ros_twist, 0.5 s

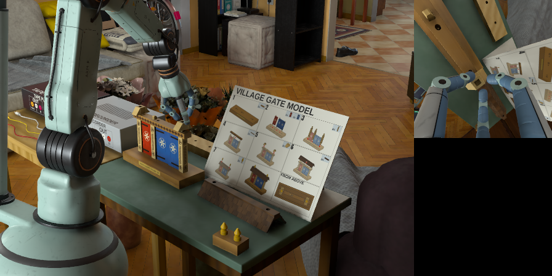R 422 12 212, 32 -7 -94, 26 -95 16, 29, tips 0 -25 146, 14 9 144, -23 14 147. Base. Camera -877 -978 812, 76 53 -38, 57 -82 -1

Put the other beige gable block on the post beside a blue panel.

twist: {linear: {x: -0.001, y: 0.000, z: 0.012}, angular: {x: 0.00, y: 0.00, z: 0.00}}
gripper: {position: 0.033}
thumb: {thumb_x: 0.000, thumb_y: 0.006, thumb_z: 0.000}
index: {index_x: 0.001, index_y: 0.001, index_z: 0.003}
middle: {middle_x: 0.006, middle_y: -0.004, middle_z: 0.000}
cmd_vel: {linear: {x: 0.000, y: 0.000}, angular: {z: 0.000}}
